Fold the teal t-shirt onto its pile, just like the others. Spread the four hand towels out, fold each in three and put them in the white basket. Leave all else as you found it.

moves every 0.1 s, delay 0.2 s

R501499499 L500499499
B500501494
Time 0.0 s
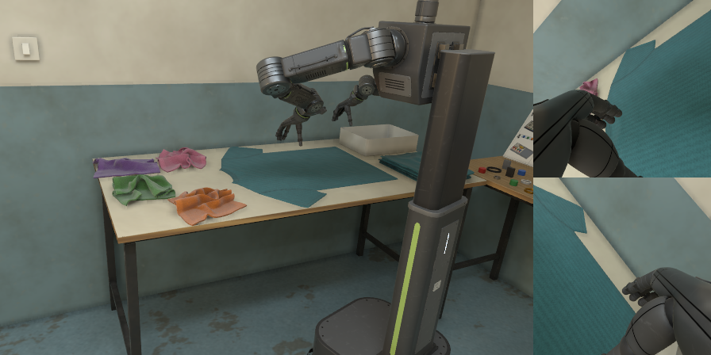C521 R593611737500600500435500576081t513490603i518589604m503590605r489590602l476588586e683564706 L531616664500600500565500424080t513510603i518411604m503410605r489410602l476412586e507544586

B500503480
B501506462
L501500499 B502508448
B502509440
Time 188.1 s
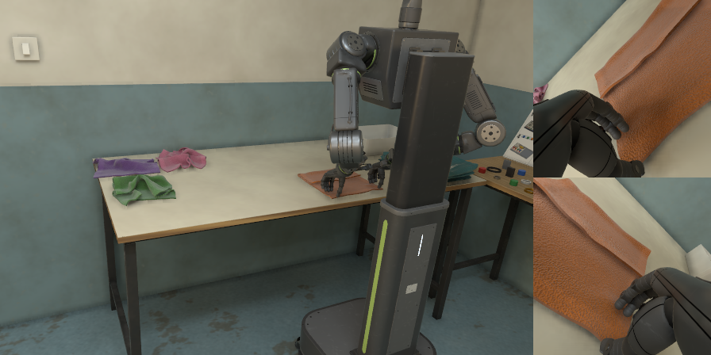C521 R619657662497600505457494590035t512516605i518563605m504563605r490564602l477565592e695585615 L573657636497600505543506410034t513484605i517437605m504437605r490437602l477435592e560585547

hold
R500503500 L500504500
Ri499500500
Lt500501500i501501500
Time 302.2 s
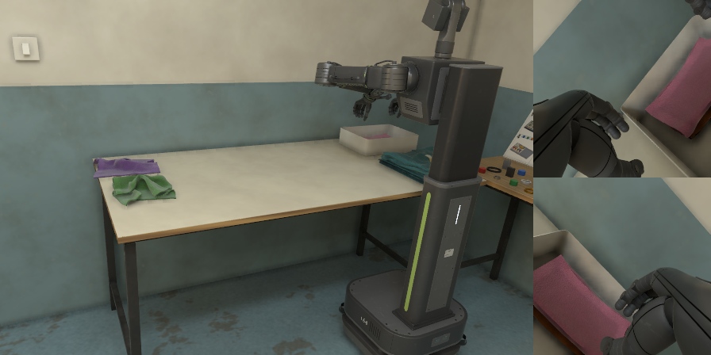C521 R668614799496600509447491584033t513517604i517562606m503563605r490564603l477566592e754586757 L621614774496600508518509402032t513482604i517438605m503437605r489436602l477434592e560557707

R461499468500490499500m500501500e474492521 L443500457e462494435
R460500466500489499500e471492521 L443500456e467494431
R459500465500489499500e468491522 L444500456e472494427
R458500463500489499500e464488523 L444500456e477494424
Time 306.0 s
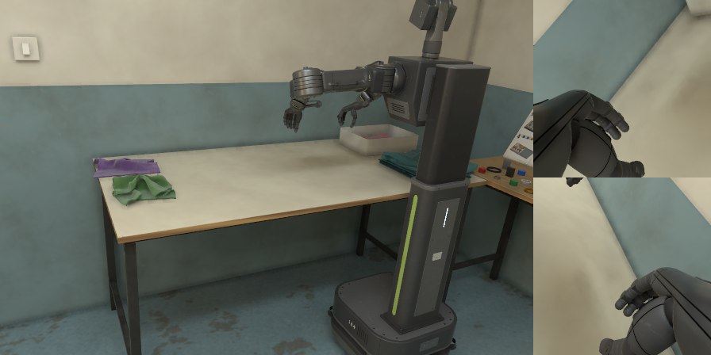C521 R595615738497600505413495549036t513515604i517563606m503564605r490564603l477566592e677560768 L533615709498600505518505402035t512485604i517437605m503437605r489436602l477434592e532553612

B500548500
B500552500
B499555500
B499557500
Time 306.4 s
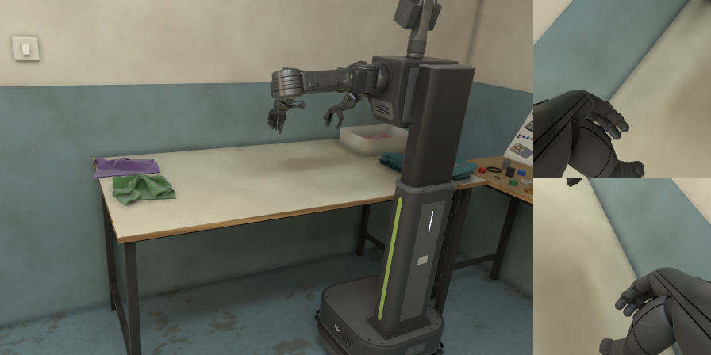C521 R576615729497600505413495549036t513515604i517563606m503564605r490564603l477566592e659560759 L515615700498600505518505402035t512485604i517437605m503437605r489436602l477434592e514553603

B499560499
B499562499
B499564500
B500565500
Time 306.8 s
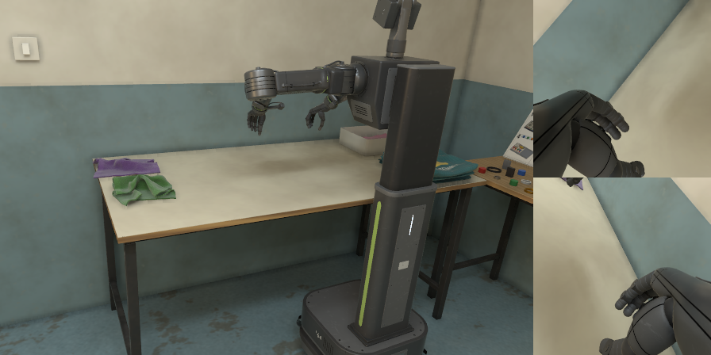C521 R554615718497600505413495549036t513515604i517563606m503564605r490564603l477566592e637560748 L493615689498600505518505402035t512485604i517437605m503437605r489436602l477434592e492553592

B500566500
B499567500
B499568500
B499568500
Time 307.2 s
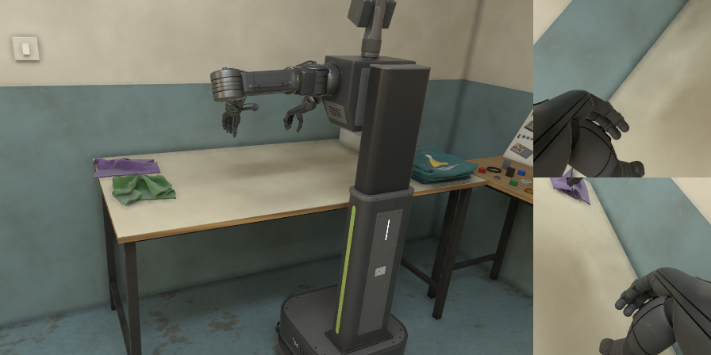C521 R528615706498600505413495549036t513515604i517563606m503564605r490564603l477566592e612560735 L467615677498600505518505402035t512485604i517437605m503437605r489436602l477434592e466553579

B499568500
B499567500
B499567499
B499565500
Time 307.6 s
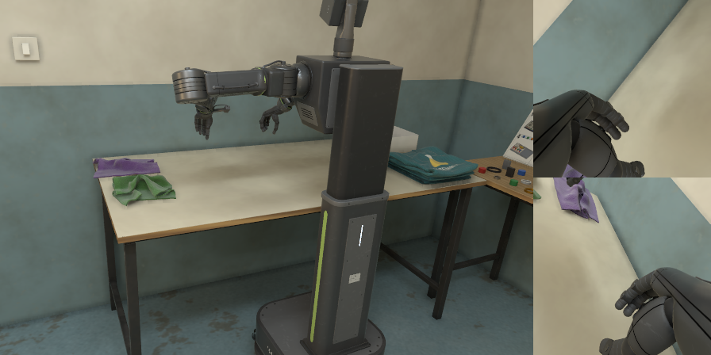C521 R503615693498600505413495549036t513515604i517563606m503564605r490564603l477566592e586560723 L441615664498600505518505402035t512485604i517437605m503437605r489436602l477434592e441553567

B499564500
B500562500
B500560499
B499558500
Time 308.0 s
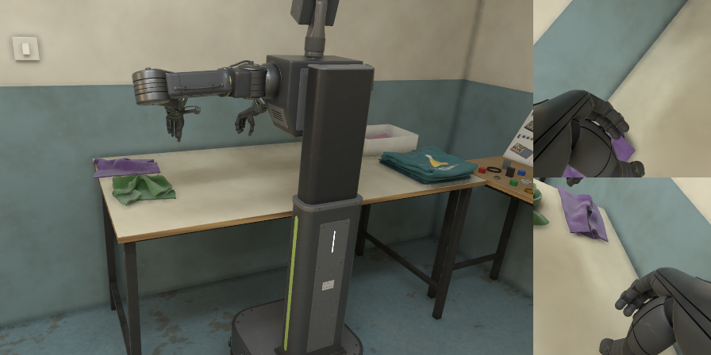C521 R478615681498600505413495549036t513515604i517563606m503564605r490564603l477566592e562560711 L417615652498600505518505402035t512485604i517437605m503437605r489436602l477434592e416553555

B499555500
B499552500
B500549500
B499546500
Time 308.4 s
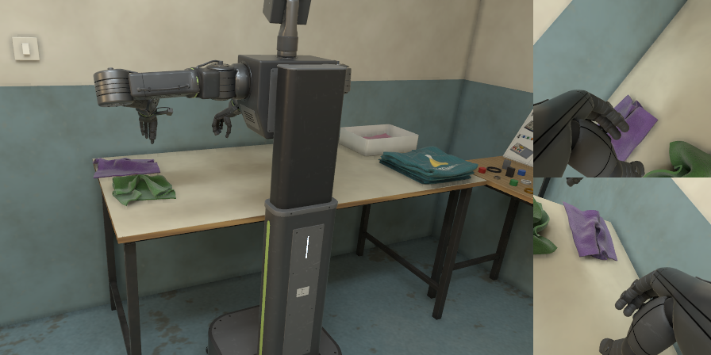C521 R457615670498600505413495549036t513515604i517563606m503564605r490564603l477566592e541560700 L396615642498600505518505402035t512485604i517437605m503437605r489436602l477434592e395553545

B500542500
B500538500
B500534500
B499530500
